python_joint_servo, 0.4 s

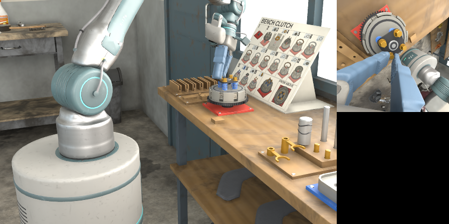R joints -12 33 86 -8 86 -106, 525 74 104, -38 -22 -90, -78 -46 44, 10. Torso joints 84. Base. Camera -291 -1059 437, 46 83 -31, 87 -49 -3
arm.servo_j([-0.215, 0.568, 1.502, -0.137, 1.502, -1.848])
arm.gripper.move(0.010)
torso.move(0.084)
base.move(0.000, 0.000, 0.000)

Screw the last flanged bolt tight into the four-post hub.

arm.servo_j([-0.212, 0.558, 1.507, -0.132, 1.505, -1.848])
arm.gripper.move(0.023)
